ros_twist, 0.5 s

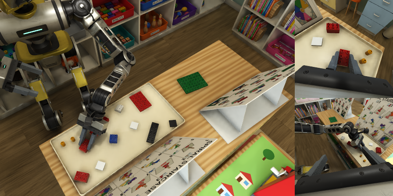R 362 -43 238, 31 76 -57, 95 -25 19, 110. L 567 34 27, 44 -58 -69, -80 -61 0, 30. Camera 973 78 902, -48 27 -83, 44 90 4

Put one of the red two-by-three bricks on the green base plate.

right_twist: {linear: {x: 0.000, y: 0.000, z: 0.000}, angular: {x: 0.00, y: 0.00, z: 0.00}}
right_gripper: {position: 0.110}
left_twist: {linear: {x: -0.001, y: 0.005, z: 0.053}, angular: {x: 0.00, y: 0.00, z: 0.00}}
left_gripper: {position: 0.000}
